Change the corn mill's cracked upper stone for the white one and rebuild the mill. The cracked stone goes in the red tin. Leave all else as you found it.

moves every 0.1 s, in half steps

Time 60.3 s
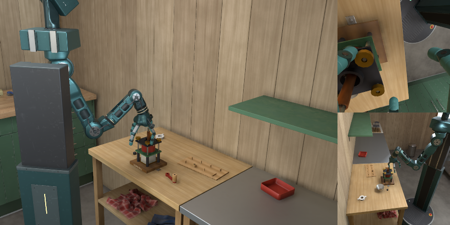C519 R464681676477597499403477493124t500427652i560535653m441534653e409658653

R488500523
Rt500502500
R499498496t500502500
Rt500503500
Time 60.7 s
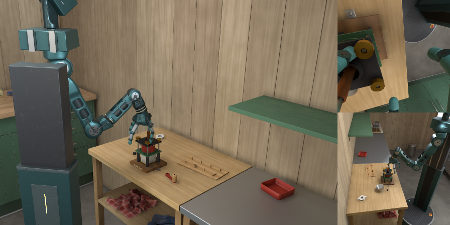C519 R463681677477597499403477492123t500428652i560535653m441534653e409658654

hold
R490500501t500503501
R469498501t500503501
R457498493
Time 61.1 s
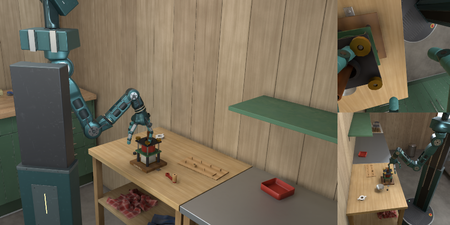C519 R460681678478597499403478492125t500425652i560535653m441534653e408659654

R458498473t500507501
R475500456t500510501
R503500442t500510501
R529500454
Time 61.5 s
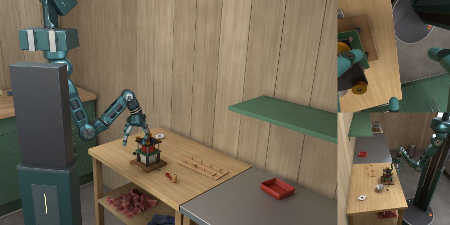C519 R456681672477597499403477491118t500436653i560535653m441534653e404660650

R546500486t500499500
R543502519t500497500
R524500543t500495500
R496500551t500496500
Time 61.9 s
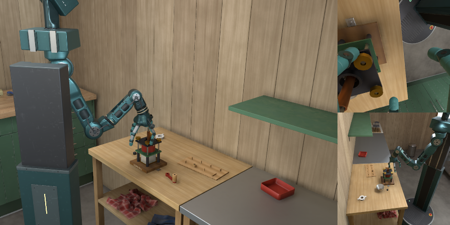C519 R464681674477597499403477493123t500429652i560535653m441534653e409658652

R467500539
R456498522
R461494510
R479488503t500504500
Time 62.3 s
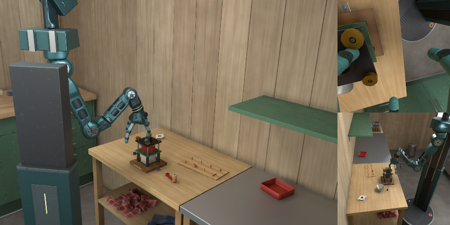C519 R457680679477597499403477492121t500430653i560535653m441534653e406659654

R501482504t500502500
R523482509t500501500
R553492512498502501500t500499500
R569502512498504501500
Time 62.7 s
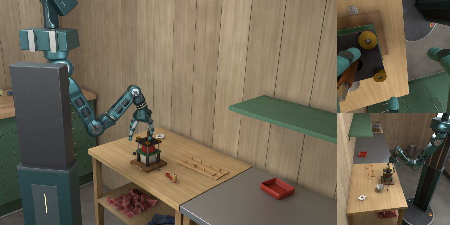C519 R464677680477597498403477494121t500432653i560535653m441534653e411657656

R572508509500508500500
R561512506502510499500
R541518504502508499500
R525518513
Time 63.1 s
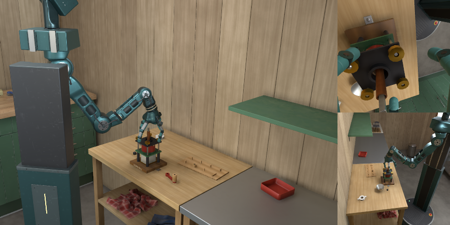C519 R476681682476597500403476499121t500431653i560535653m441534653e419652658

R523510536
R515502551
R496500554
R473500542
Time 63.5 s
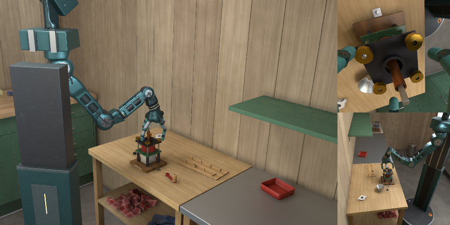C519 R478681691477597500403477500125t500426652i560535653m441534653e422650662

R453500519t500506501
R448500489500500500500t500508501
R462500462t500510502
R490500445t500510502
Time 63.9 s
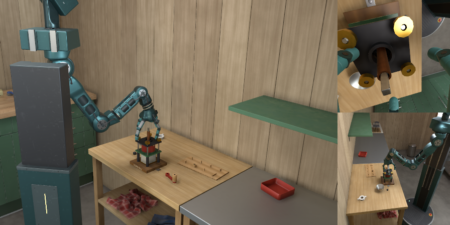C519 R470681690478597500403478497119t500434653i560535653m441534653e416653661

R523502444t500506501
R543502471
R548502506t500495499
R533502538t500492499
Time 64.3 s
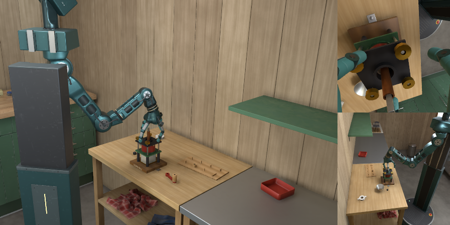C519 R476681684477597500403477500114t500442653i560535653m441534653e420651660

R505500554t500489499
R475500556t500492499
R451502529
R447500493t500504501
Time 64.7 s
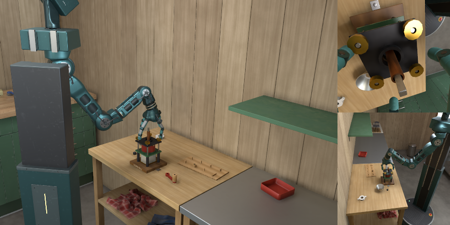C519 R473681693478597500403478499126t500423651i560535653m441534653e419651663

R463500460t500507502
R491500444t500509502
R521502442t500505501
R544502468
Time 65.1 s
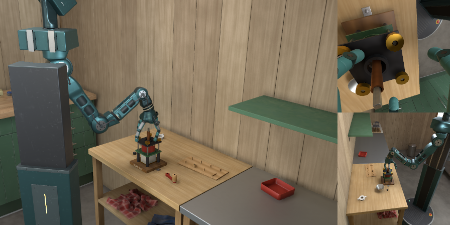C519 R472681685477597500403477498116t500439654i560535653m441534653e417653659

R549502505t500494499
R536502535t500491499
R507502554t500491498
R474500552t500495499
